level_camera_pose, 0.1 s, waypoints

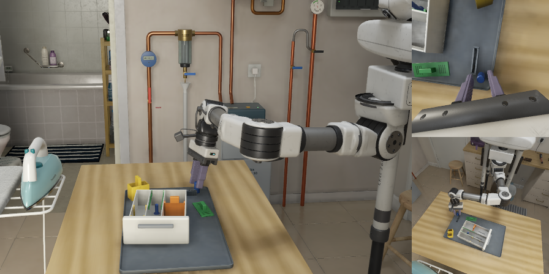R -23 566 1442, -20 97 -10, -46 0 89, 32. Camera 604, 0 28 96, 100 -1 0
R494641611480597490454500589032

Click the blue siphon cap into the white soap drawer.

R494642611480597490454500589032
